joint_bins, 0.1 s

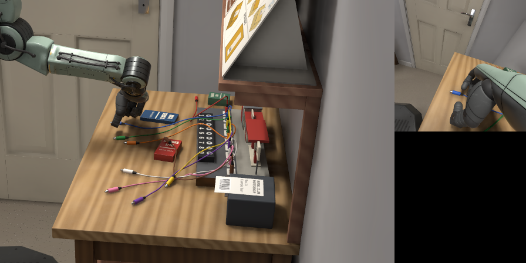R joints 11 1 84 40 -95 -76, 410 76 22, -29 11 -95, 33 94 1, 22, tips 22 27 128, 22 85 130, 8 52 89, -13 49 79. Torso joints 794. Camera 402 -1720 866, 12 89 -44, 99 -11 5

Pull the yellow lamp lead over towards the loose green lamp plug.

137 120 140 129 141 142 49 128 128 128 128 128 128 128 128 128 128 128 128 128
